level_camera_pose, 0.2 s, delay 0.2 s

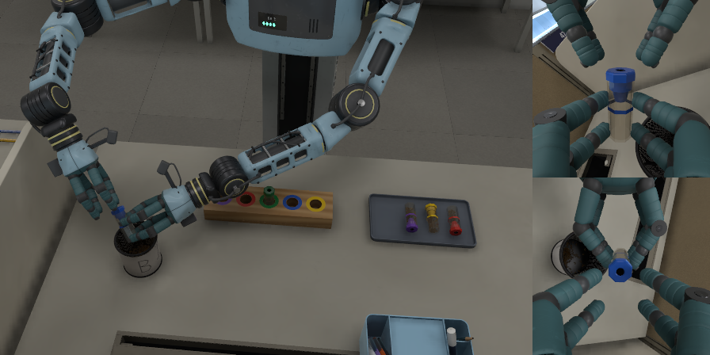R -318 853 668, 43 74 -51, 19 -63 -75, 36, tips 19 -26 131, 19 26 131, -19 26 131, -19 -26 131. L -270 895 647, -88 22 -41, -19 63 75, 17, tips 18 16 129, 19 -17 131, -19 -17 130, -19 16 130. Base. Camera 1052, 0 75 66, 100 0 0
R421713417543574449519437425036t500500500i500500500m500500500r500500500 L433724412412522459481563575017t500500500i500500500m500500500r500500500 B500500500

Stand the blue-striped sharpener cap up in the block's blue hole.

R422716415 L433724412412522459481563575002t500467479i500547461m500546463r500454462
